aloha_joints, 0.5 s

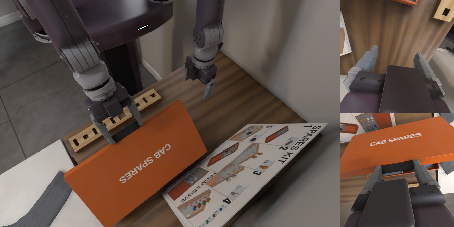R joints -8 20 16 127 1 -9 0, 444 -137 212, 44 6 -90, 13 -99 0, 80. L joints -5 36 10 123 3 10 -79, 376 157 133, 0 -1 -100, -99 -15 0, 94. Torso joints 830. Base. Camera 698 -140 710, -41 24 -88, 50 87 0
[-0.095, 0.631, 0.171, 2.155, 0.047, 0.181, -1.373, 1.00, -0.135, 0.348, 0.274, 2.222, 0.014, -0.162, -0.008, 0.85, 0.830, 0.000, 0.000, 0.000]

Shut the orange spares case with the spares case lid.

[-0.094, 0.635, 0.169, 2.150, 0.045, 0.184, -1.371, 1.00, -0.140, 0.466, 0.597, 2.318, -0.006, -0.882, 0.010, 0.80, 0.830, 0.000, 0.000, 0.000]
